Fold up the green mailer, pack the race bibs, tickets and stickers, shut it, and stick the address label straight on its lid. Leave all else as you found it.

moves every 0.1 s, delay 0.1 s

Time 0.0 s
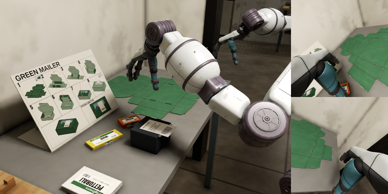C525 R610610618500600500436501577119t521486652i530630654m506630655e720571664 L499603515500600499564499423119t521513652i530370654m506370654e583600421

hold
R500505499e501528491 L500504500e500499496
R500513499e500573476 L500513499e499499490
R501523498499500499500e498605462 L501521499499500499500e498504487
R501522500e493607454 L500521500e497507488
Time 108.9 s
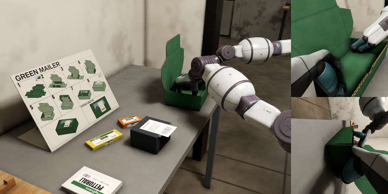C525 R561640605428562531460499408007t522554651i529579654m506585653e718592624 L550644556511598514569502428062t522483653i530401655m506400654e615613432

R499521503t501506498i500493498
R499521503503498505500m500501500
R499521503t502505498
hold
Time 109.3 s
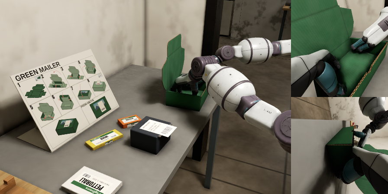C525 R561641605429564530460499408009t521554651i529579654m505586653e717593623 L551644556511598514570503428062t522482653i530401655m506400654e615613432

hold
R502515502t501504499i500496499 L501499501
R504510501t500501500i500499500 L504491499
Rt500499500i500501500 L506476498e494491493
R503509500m500501500 L506461498t499501500i500499500
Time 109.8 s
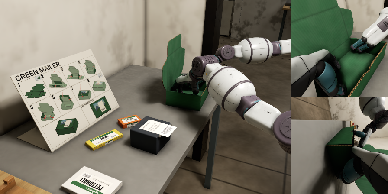C525 R561641605429564530460499408010t520553651i529580654m505586653e718592624 L552641556511598514570502428062t522483653i530401655m506400654e614612430

R503505500t500499500m500502500 L505452498
R503505500t500499500i500501500m500502500 L503469500
Rt500497500i500503500m500504500 L500488500t500501500
Rt500487501i500508500m500507501
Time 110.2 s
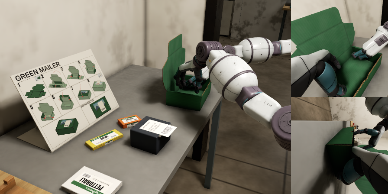C525 R562640606428562531461500408013t520551651i529581654m505588653e719592624 L554626555510598514570503428063t521483653i530400654m506400654e611608430

Rt501479501i500511500m500511500
R499501500500500500500t501476502i500512501m500512501
Rt501480501i500512500m500513500 L500501501
R499501501t500484500i500512500m500512500
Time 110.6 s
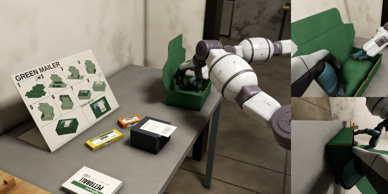C525 R561640605429564530460500408047t521529653i529593655m505600654e718592624 L554626555511598514569502428064t521484653i530400654m506400654e611608430

Rt500486500i500512500m500512500
Rt500487500i500511500m500511500
Rt500490500i500509500m500509500
R500500500i500504500m500504500 L500498500
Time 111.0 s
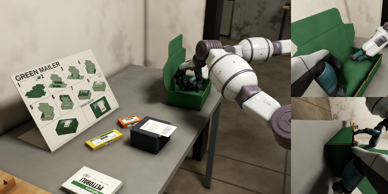C525 R561640606428563530461500408079t521512653i529608655m505615654e719592624 L554626555511598514569502428064t521484653i530400654m506400654e611608430

R500497499500500501500t500497500i500501500 L502487498
R500491498499501501500i500498500m501498500 L505475492500501501500
R503481497497502501500m501497500 L511467479500503501500
R507471494495504501500m500497500 L518468465499506502500
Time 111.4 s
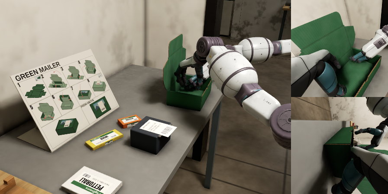C525 R561638605428563530460498408085t521508653i529609655m506617654e720591625 L555620553510599513569503427064t521484653i530400654m506400654e610605427

R512461489491508502500m500497500 L522474453498509502500
R516456486486512503500m500497500 L525481446497510502500
R521455486484514503500m500497500 L526485444497511502500
R528459488485514500500m500497500e527498509 L526485444497511502500
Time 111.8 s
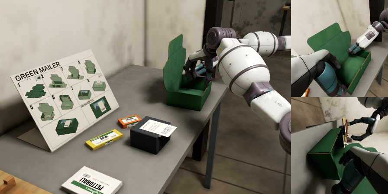C525 R567622601430565530449484416083t521508653i529609655m506613654e728589629 L564609534507599510560504420064t521484653i530400654m506400654e611603407

R539467492486513495500m500497500 L525485444497511502500
R549475496487512490500m500497500 L525484444497511502500
R554481499488511487500m500497500 L526484444497511502500e511479445
R555483500489510486500 L526485444496511501500
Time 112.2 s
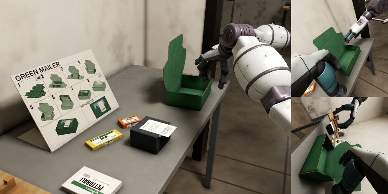C525 R584610598442576529433475431081t521508653i529609655m506610654e741586633 L574603512503600506546504412064t521484653i530400654m506400654e615597385

R555485500489510485500 L526485443496510501500
R554484500488510485500e532476512 L524486446497510501500
R554484500488510485500 L520488455498509501500
R555484501488510485500 L514491468498506501500
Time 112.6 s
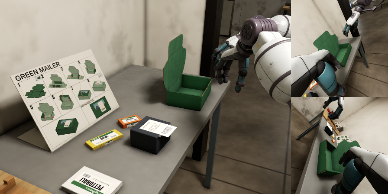C525 R607604598462589523419479445080t521508653i529609655m506608654e755577638 L584596490500600502533502406064t521484653i530400654m506400654e623587363

R555486501488510484500 L508496484498503500500
R555486502488510484500
R555485502488510484500
R552486501489510485500
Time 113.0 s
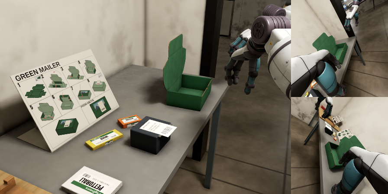C525 R630598598483598512409489460080t521508653i529609655m506608654e769568641 L587595484499600500529500404064t521484653i530400654m506400654e624584359

R543487500491508488500
R532491500493506491500
R517496500496503494500
hold
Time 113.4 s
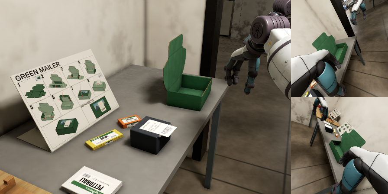C525 R647593597498600502404499471080t521508653i529609655m506608654e778561641 L588595483500600500530500404064t521484653i530400654m506400654e624584360

hold
hold
hold
hold
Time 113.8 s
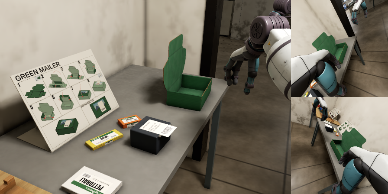C525 R647593597500600502404500471080t521508653i529609655m506608654e777562641 L587595484500600500530500404064t521484653i530400654m506400654e624584360

R501499500 L501499499
R502498500 L501498499
L501498499
hold
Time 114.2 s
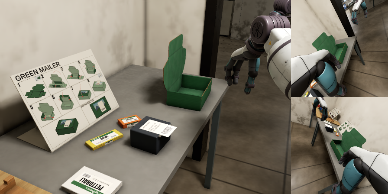C525 R648593597500600502404500471080t521508653i529609655m506608654e778561641 L588594483500600500530500404064t521484653i530400654m506400654e624584359

hold
hold
B501499500
B508496503
R500500500 B520489509
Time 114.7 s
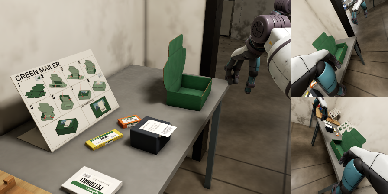C525 R648592597500600502404500470080t521508653i529609655m506608654e777561642 L588594483500600500530500405064t521484653i530400654m506400654e624584360

B534482515
R496504504 B546476520
B552473522
B551473522
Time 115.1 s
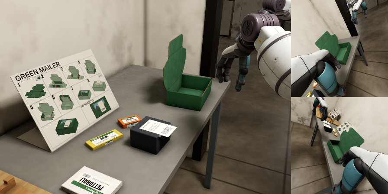C525 R630593608499600502406500466080t521508653i529609655m506608654e757561658 L576594491500600500535500406064t521484653i530400654m506400654e619584369

B544477519
B533483515
B519490509
hold
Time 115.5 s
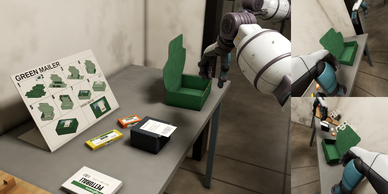C525 R614593616500600501408500461080t521508653i529609655m506608654e739561672 L565595497500600500539499408064t521484653i530400654m506400654e614584377

hold
hold
hold
hold
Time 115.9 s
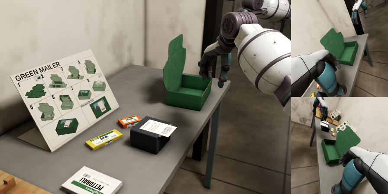C525 R616592615499600502408500461080t521508653i529609655m506608654e740561671 L566594496500600500539500408064t521484653i530400654m506400654e614584376

hold
hold
hold
hold
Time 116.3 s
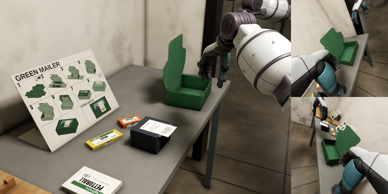C525 R615593615500600501408500461080t521508653i529609655m506608654e740561672 L566594496500600500539500408064t521484653i530400654m506400654e614584377

hold
L487504490500498500500t500502500i500499500m500498500
L474507479500495500500t500505500i500495500m500494500
L461511467500493500500t500509500i500492500m500491500
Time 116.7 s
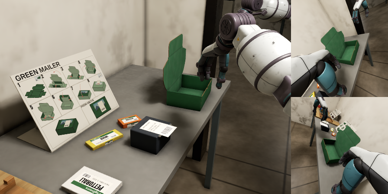C525 R615593616500600501408500461080t521508653i529609655m506608654e740561672 L563595494500600500540500408065t521485653i530399654m506399654e615584376

L454513461501492500500t500511500i500489500m500489500
L449515458501491501500t500511500i500489500m500489500
L448515458500490501500t500511500i500489500m500489500
L449515459500491501500t500511500i500489500m500489500
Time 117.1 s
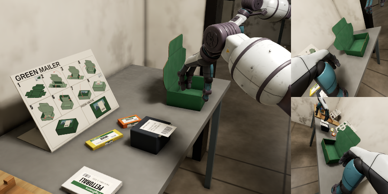C525 R615592615499600501408500461080t521508653i529609655m506608654e740561672 L542601477500600501552501415094t521499653i530385655m506385655e620580369

L449515458500491501500t500511499i500491500m500489500
L448514458500490502500t500511499i500493500m500489500
L448514458500490501500t500511497i500490497m500489498
L449514458499491501500t500512495i500489495m500489496
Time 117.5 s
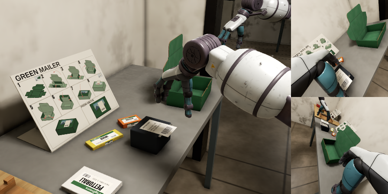C525 R615593615499600501408500461080t521508653i529609655m506608654e740561672 L524606462499600502561502421118t521511652i530374655m506372655e621580369

L449515459499491501500t500512494i500487493m500489494
L449515459500491502500t500512493i500488492m500489493
L449515459500490502500t497511493i500488492m500489492
L448514459499490502500t500511493i500488492m500489492
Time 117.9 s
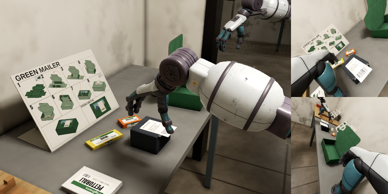C525 R615593615500600502408500461080t521508653i529609655m506608654e740561672 L500612442499600503572503431119t521528645i530358645m506357646e617583374

L449514460499491501500t499510491i500488491m500489491
L449514460500491501500t502506494m500492494
L448514459499491501500
L448514459499490502500t502501498
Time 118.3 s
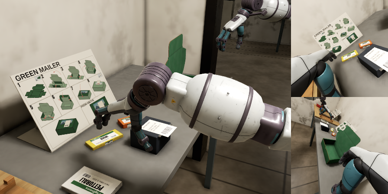C525 R615593615500600502408500461080t521508653i529609655m506608654e739561672 L482618428498600503579503439119t520537637i530347637m506347638e610584381

L450513461499491502500t501501498
L458512468499492502500
L467508476499494501500
L481503487
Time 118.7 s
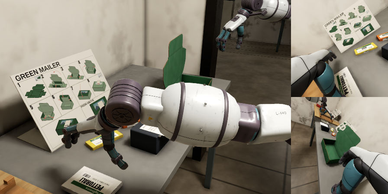C525 R615593615500600502408500461080t521508653i529609655m506608654e739561672 L463624411498600504586504449119t522538635i530346636m506346638e596580397

hold
hold
hold
hold
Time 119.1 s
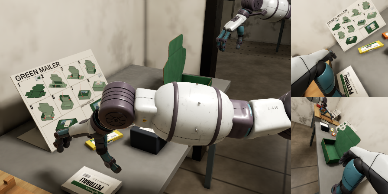C525 R615593615500600502408500461080t521508653i529609655m506608654e739561672 L461623410497600503587504450119t522538635i530346636m506346638e594578399

hold
L499501501
L499501501
hold
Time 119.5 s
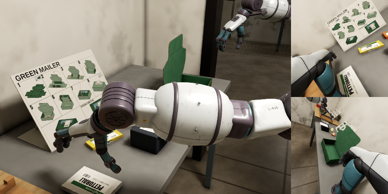C525 R615593615500600502408500461080t521508653i529609655m506608654e740561672 L461624410497600502587504450119t522538635i530346636m506346638e595578399

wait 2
L500510500
L501522500
L502535501500499500500e504511501
L501539500
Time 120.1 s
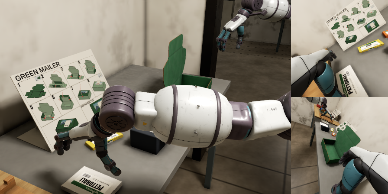C525 R615593615500600501408500461080t521508653i529609655m506608654e740561672 L461629411497600503587504450119t522538635i530346636m506346638e595581400

L501537500
L501532500
L500524501
L500520500
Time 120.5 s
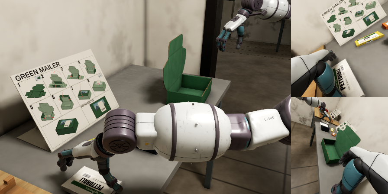C525 R615593615500600502408500461080t521508653i529609655m506608654e740561672 L461644410497600503587504451119t522538635i530346636m506346638e595585403

L500514500
L500509500
L500505500
hold
